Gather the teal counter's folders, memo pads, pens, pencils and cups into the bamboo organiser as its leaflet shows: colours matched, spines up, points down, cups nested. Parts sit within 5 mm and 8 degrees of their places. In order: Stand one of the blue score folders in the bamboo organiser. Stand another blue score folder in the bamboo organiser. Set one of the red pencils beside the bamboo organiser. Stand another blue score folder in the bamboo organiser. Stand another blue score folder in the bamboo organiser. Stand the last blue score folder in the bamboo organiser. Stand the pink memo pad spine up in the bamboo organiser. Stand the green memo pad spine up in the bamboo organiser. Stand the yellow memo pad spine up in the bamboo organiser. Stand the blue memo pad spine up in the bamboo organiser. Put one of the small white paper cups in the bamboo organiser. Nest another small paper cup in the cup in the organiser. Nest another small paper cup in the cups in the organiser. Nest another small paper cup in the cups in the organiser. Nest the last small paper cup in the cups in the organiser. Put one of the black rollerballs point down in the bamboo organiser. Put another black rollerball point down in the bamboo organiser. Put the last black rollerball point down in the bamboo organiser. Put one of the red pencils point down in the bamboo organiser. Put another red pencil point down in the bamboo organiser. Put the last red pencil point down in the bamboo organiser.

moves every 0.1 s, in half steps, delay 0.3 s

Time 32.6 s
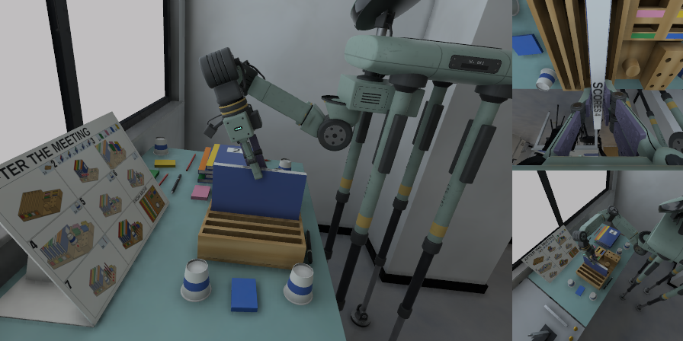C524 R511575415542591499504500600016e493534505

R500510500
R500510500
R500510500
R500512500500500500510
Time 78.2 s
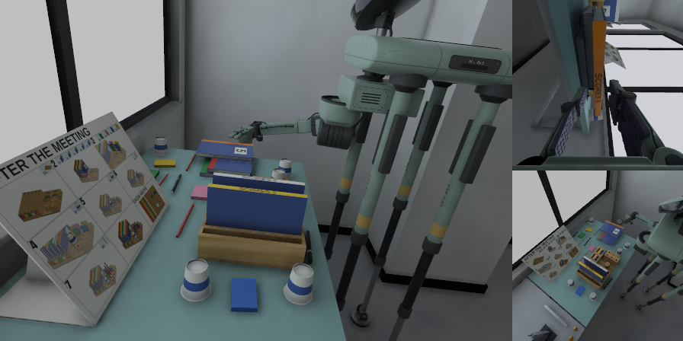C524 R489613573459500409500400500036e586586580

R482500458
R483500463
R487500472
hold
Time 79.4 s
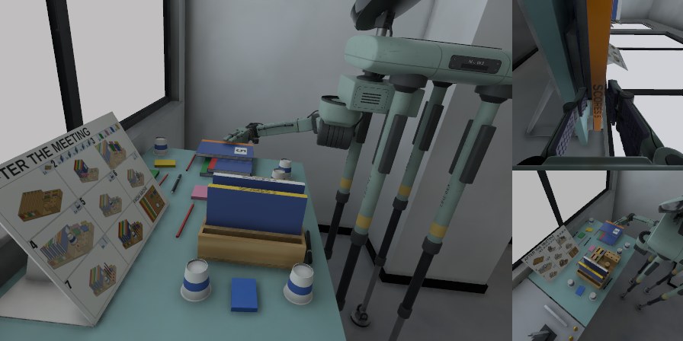C524 R484613562459500409500400500028e587583581

hold
hold
hold
hold
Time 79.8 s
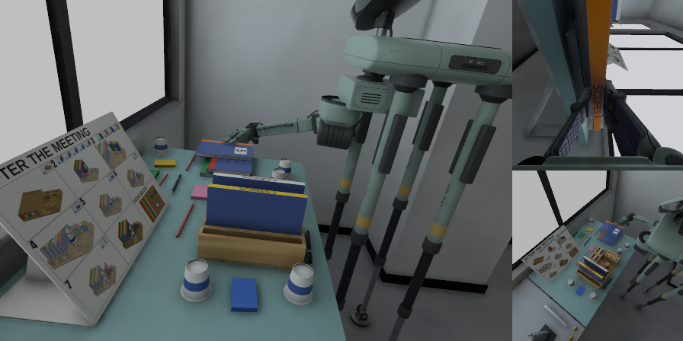C524 R484613562459500409500400500016e587583581

R500484500502498501500
R502464497503494507500
R504442483505484518500
R505432466508472529500
R505430444512462534500
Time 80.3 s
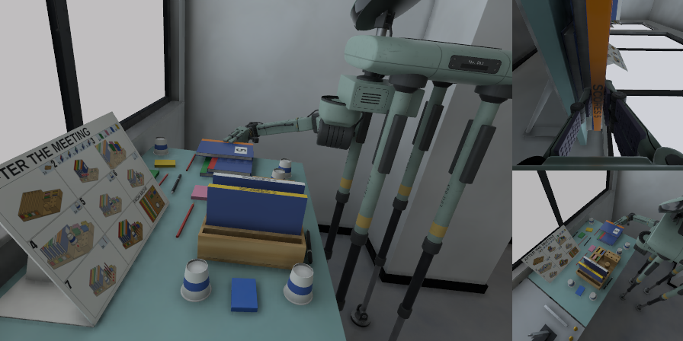C524 R484611562460501408501400499015e587582581

R508434424513458535500
R510440411512458534500
R511446405508458531500
R510450402508460531500
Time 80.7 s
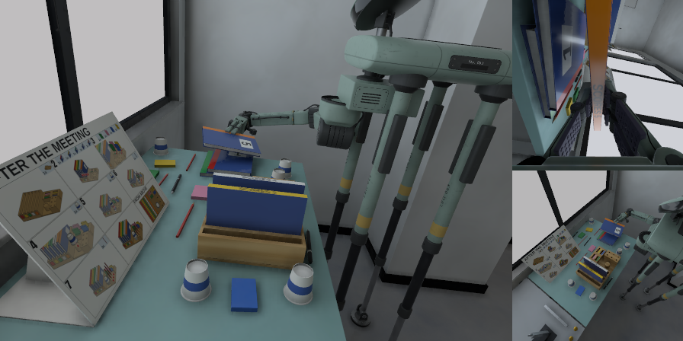C524 R486597553480502402522403493015e582577582

R510452399508460531500
R510452399508460531500
R510450402507460533500
R511450405506460535500
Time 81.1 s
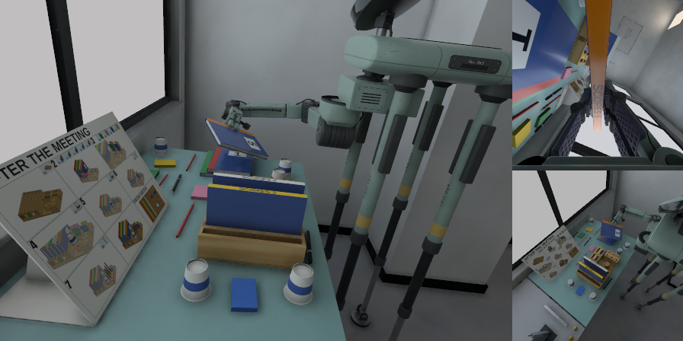C524 R488586532509509401546412496015e573573582

R512450403505458537500
R512452403505458537500
R513456406503458535500
R513460409501458536500
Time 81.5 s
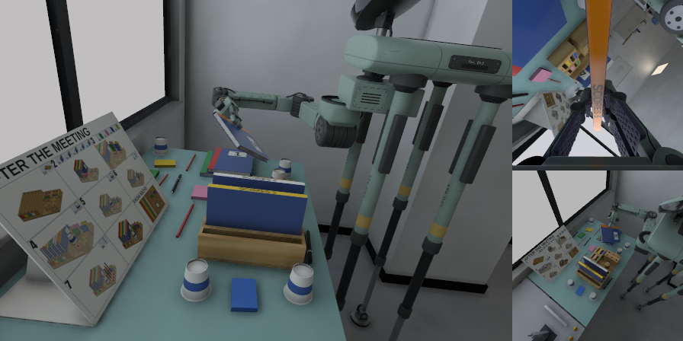C524 R490576512535521409567426508015e560567581

R513464409501458536500
R516470408501458536500
R517474406500458538500
R518478409498458537500e419480448
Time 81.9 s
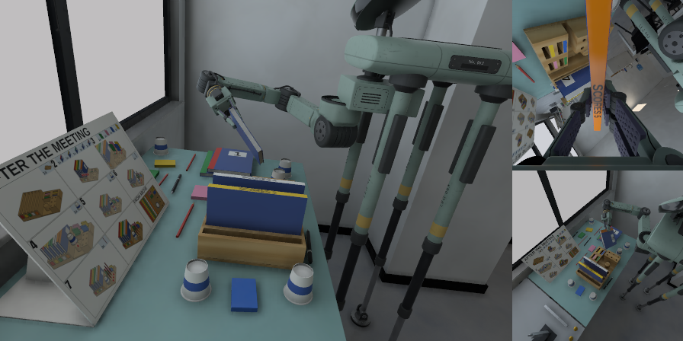C524 R493567491554537424579446530015e543561576

R518482412498458537500
R519486415496458536500
R521488416496458536500
R521490419496458536500
